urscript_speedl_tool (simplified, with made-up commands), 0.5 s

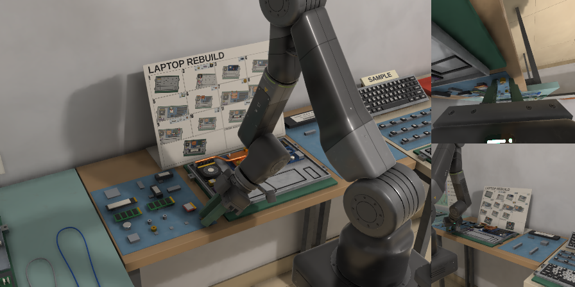R -30 817 983, -68 72 -13, 19 0 -98, 25. Base. Camera 835, 0 52 85, 100 1 0

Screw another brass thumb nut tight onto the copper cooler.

speedl(in_tool([-0.019, 0.000, -0.034, 0.00, 0.09, -0.28]), a=5)
rq_move(197)
set_base([0.000, 0.000, 0.000])
